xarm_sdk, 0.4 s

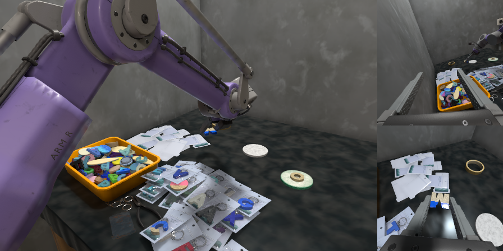R 599 -527 105, 69 23 -69, 27 -96 -5, 43. L 428 12 323, 66 -75 -8, -75 -63 -21, 80. Camera -191 -403 451, 92 -6 -38, -8 -100 -4
right.set_servo_cartesian([598.9, -527.3, 105.3, -175.7, -46.2, 12.3])
right.set_gripper_position(460)
left.set_servo_cartesian([428.3, 12.3, 323.2, -111.6, -77.0, -117.7])
left.set_gripper_position(850)

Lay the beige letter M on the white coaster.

right.set_servo_cartesian([598.4, -591.7, 95.4, -175.9, -43.3, -4.2])
right.set_gripper_position(412)
left.set_servo_cartesian([428.3, 12.4, 323.2, -111.6, -77.0, -117.7])
